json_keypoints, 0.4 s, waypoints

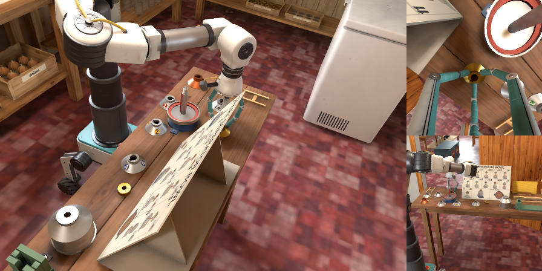R 590 -194 25, 0 0 -100, -20 98 0, 30, tips 0 -20 200, 19 11 200, -20 11 200. Base. Camera 750 -942 715, -20 69 -70, 92 38 11
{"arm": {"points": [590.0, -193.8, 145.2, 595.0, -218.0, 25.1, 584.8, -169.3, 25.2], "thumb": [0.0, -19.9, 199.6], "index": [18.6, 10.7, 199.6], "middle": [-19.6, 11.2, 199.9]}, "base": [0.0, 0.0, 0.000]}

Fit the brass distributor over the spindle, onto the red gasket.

{"arm": {"points": [589.8, -192.5, 154.9, 592.9, -208.4, 34.9, 586.5, -177.1, 34.8], "thumb": [0.0, -9.5, 196.3], "index": [6.5, 3.8, 195.3], "middle": [-7.7, 4.0, 195.4]}, "base": [0.0, -0.2, 0.000]}
